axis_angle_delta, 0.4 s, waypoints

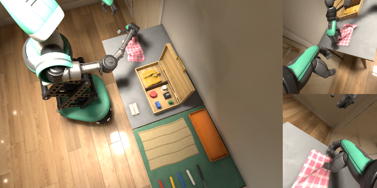R 563 118 64, 1 0 -100, 7 100 0, 44, tips 15 18 124, 24 76 125, 6 76 125, -10 40 66, -21 40 60. L 467 297 177, 1 0 -100, -77 64 -1, 44, tips 15 -17 124, 24 -76 125, 7 -76 125, -10 -40 66, -22 -39 60. Base. Camera 311 -826 1230, 13 35 -93, 94 -34 0

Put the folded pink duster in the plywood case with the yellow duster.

right position: -0.2 0.7 -0.2; rotation: 0.00 0.00 1.00 5.0; gripper: 4.3; thumb: 0.0 0.0 0.0; index: 0.0 0.0 0.0; middle: 0.0 0.0 0.0; ring: 0.0 0.0 0.0; little: 0.0 0.0 0.0
left position: 0.1 -0.1 0.0; rotation: -0.68 -0.71 0.20 0.3; gripper: 4.3; thumb: 0.0 0.0 0.0; index: 0.0 0.0 0.0; middle: 0.0 0.0 0.0; ring: 0.0 0.0 -0.1; little: 0.0 0.0 0.0
base: 0.0 0.0 0.0
